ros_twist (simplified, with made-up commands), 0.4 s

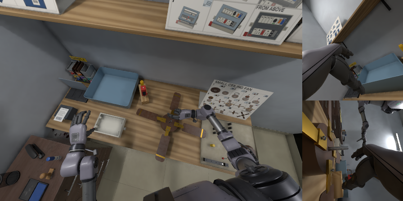R 394 -260 132, 72 50 -49, -30 85 43, 84, tips 15 -1 125, 25 97 126, 5 99 125, -11 40 66, -27 37 60. L 448 280 328, 70 -12 -71, -70 12 -71, 96, tips 15 12 123, 26 -105 124, 5 -106 125, -16 -106 122, -40 -102 103. Base. Head -18 66. Camera 217 -18 915, 39 -13 -91, -31 -95 0

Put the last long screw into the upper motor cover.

right_twist: {linear: {x: 0.000, y: 0.000, z: 0.020}, angular: {x: 0.00, y: 0.00, z: 0.00}}
right_gripper: {position: 0.052}
right_thumb: {thumb_x: 0.000, thumb_y: 0.033, thumb_z: 0.000}
right_index: {index_x: -0.003, index_y: -0.033, index_z: 0.000}
right_middle: {middle_x: 0.000, middle_y: -0.035, middle_z: 0.000}
right_ring: {ring_x: 0.000, ring_y: 0.000, ring_z: 0.000}
right_little: {little_x: 0.000, little_y: 0.000, little_z: 0.000}
left_twist: {linear: {x: 0.000, y: 0.000, z: 0.000}, angular: {x: 0.00, y: 0.00, z: 0.00}}
left_gripper: {position: 0.096}
left_thumb: {thumb_x: 0.000, thumb_y: 0.000, thumb_z: 0.000}
left_index: {index_x: 0.000, index_y: 0.000, index_z: 0.000}
left_middle: {middle_x: 0.000, middle_y: 0.000, middle_z: 0.000}
left_ring: {ring_x: 0.000, ring_y: 0.000, ring_z: 0.000}
left_little: {little_x: 0.000, little_y: 0.000, little_z: 0.000}
cmd_vel: {linear: {x: 0.000, y: 0.000}, angular: {z: 0.000}}
head: {pan: 0.00, tilt: 0.00}
